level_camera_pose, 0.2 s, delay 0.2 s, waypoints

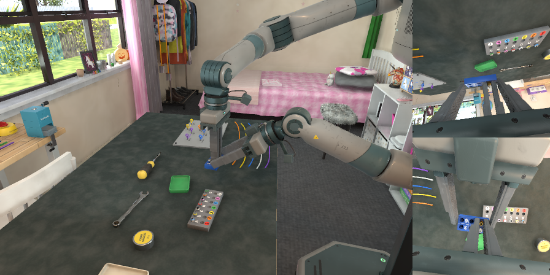R 25 421 749, 0 100 0, -37 0 -93, 10. L 39 425 765, -77 57 30, -37 0 -93, 79. Camera 552, -1 42 91, 100 1 0
R506605437500600500463500407010 L510606441423557530463500407079

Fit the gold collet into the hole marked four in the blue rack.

R506605437501600500464500407020 L510606441424557531463500407065
